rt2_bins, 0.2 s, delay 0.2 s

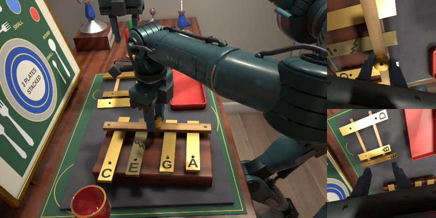R 546 -300 219, 0 0 -100, -97 26 0, 45. L 509 -66 98, 1 0 -100, -65 -76 -1, 31. Base. Camera 543 380 504, -10 -76 -64, -98 17 -6

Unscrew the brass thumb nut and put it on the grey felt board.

0 128 128 128 128 128 128 152 128 128 128 126 128 208 255 128 128 128
